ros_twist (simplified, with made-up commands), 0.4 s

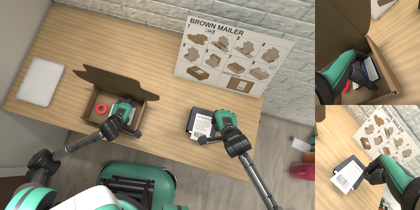R 426 -338 993, 0 0 -100, 99 10 0, 0, tips 14 42 123, 22 51 126, 4 49 125, -13 50 122, -27 53 109. L 439 28 874, -1 1 -100, -99 16 1, 96, tips 15 10 124, 21 -103 125, 4 -104 125, -12 -104 122, -28 -103 103. Base. Camera 244 -129 1874, 25 3 -97, 12 -99 0

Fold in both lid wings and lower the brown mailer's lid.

right_twist: {linear: {x: 0.000, y: 0.000, z: 0.000}, angular: {x: 0.00, y: 0.00, z: 0.00}}
right_gripper: {position: 0.000}
right_thumb: {thumb_x: 0.000, thumb_y: 0.000, thumb_z: 0.000}
right_index: {index_x: 0.000, index_y: 0.000, index_z: 0.000}
right_middle: {middle_x: 0.000, middle_y: 0.000, middle_z: 0.000}
right_ring: {ring_x: 0.000, ring_y: 0.000, ring_z: 0.000}
right_little: {little_x: 0.000, little_y: 0.000, little_z: 0.000}
left_twist: {linear: {x: -0.001, y: 0.000, z: 0.126}, angular: {x: 0.00, y: 0.00, z: 0.00}}
left_gripper: {position: 0.096}
left_thumb: {thumb_x: 0.000, thumb_y: 0.000, thumb_z: 0.000}
left_index: {index_x: 0.000, index_y: 0.000, index_z: 0.000}
left_middle: {middle_x: 0.000, middle_y: 0.000, middle_z: 0.000}
left_ring: {ring_x: 0.000, ring_y: 0.000, ring_z: 0.000}
left_little: {little_x: 0.000, little_y: 0.000, little_z: 0.000}
cmd_vel: {linear: {x: 0.000, y: 0.000}, angular: {z: 0.000}}
